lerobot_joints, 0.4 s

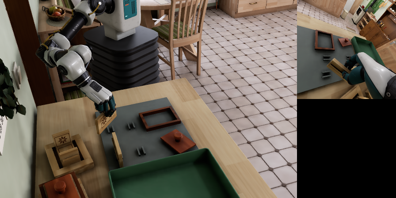R joints 22 66 93 80 -78 -21, 474 -502 975, -4 0 -100, 90 42 -4, 7, tips 17 40 122, 22 63 124, 4 62 122, -10 40 66, -21 39 59. Torso joints 327. Base. Camera 1314 -1026 1679, -62 55 -56, 69 72 -5
{"j1.pos": 21.8, "j2.pos": 65.7, "j3.pos": 93.1, "j4.pos": 80.0, "j5.pos": -77.9, "j6.pos": -20.9, "grip.pos": 8, "thumb_x.pos": 16.7, "thumb_y.pos": 40.3, "thumb_z.pos": 122.2, "index_x.pos": 21.9, "index_y.pos": 63.5, "index_z.pos": 123.6, "middle_x.pos": 3.9, "middle_y.pos": 61.9, "middle_z.pos": 121.8, "ring_x.pos": -10.0, "ring_y.pos": 40.1, "ring_z.pos": 65.8, "little_x.pos": -21.0, "little_y.pos": 38.9, "little_z.pos": 59.5, "t1.pos": 326.5, "forward.pos": 0.0, "left.pos": 0.0, "turn_left.pos": 0.0}

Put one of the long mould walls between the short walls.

{"j1.pos": 20.4, "j2.pos": 64.8, "j3.pos": 98.4, "j4.pos": 60.8, "j5.pos": -77.6, "j6.pos": 10.3, "grip.pos": 0, "thumb_x.pos": 17.3, "thumb_y.pos": 49.6, "thumb_z.pos": 118.7, "index_x.pos": 21.5, "index_y.pos": 58.5, "index_z.pos": 122.3, "middle_x.pos": 4.2, "middle_y.pos": 57.8, "middle_z.pos": 120.0, "ring_x.pos": -10.0, "ring_y.pos": 40.2, "ring_z.pos": 65.6, "little_x.pos": -21.1, "little_y.pos": 38.5, "little_z.pos": 60.0, "t1.pos": 326.5, "forward.pos": 0.0, "left.pos": 0.0, "turn_left.pos": 0.0}
